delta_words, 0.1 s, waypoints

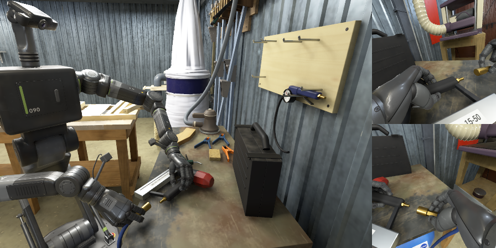R -153 486 519, 41 79 46, 77 -2 -64, 9, tips 15 35 123, 23 60 125, 6 60 125, -10 43 56, -22 42 51. L -32 492 664, -8 82 -57, -70 36 61, 26, tips 17 -32 123, 20 -74 125, 4 -72 125, -12 -70 121, -26 -70 109. Camera 522, 0 33 94, 100 0 0

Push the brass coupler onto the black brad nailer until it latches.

R right 5 down 7 away 6 tipaway 0 close 9t507549466i495470483m498468478r500500500l500500500 L right 1 up 1 away 1 tipaway 0 close 15t505449465i500533488m501517494r501509498l500503500
